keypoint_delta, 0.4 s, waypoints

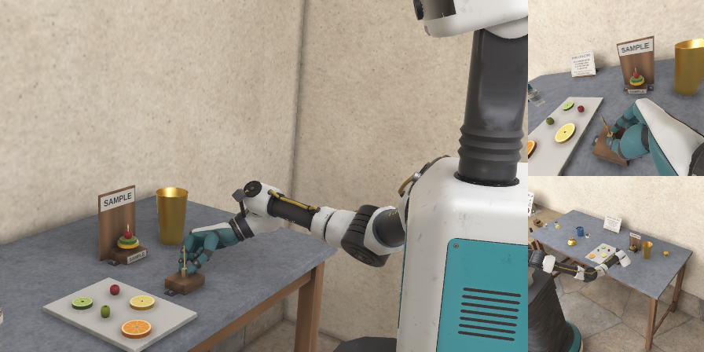R -142 591 1280, -43 65 -63, -83 0 56, 1, tips 16 34 125, 16 56 126, 7 44 66, -10 42 58, -22 41 53. Base. Camera 635, 2 27 96, 100 -6 0

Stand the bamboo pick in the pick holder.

R501507501496500502503500497t500506499i501494499m500500500r500500500l501500499 B500500500
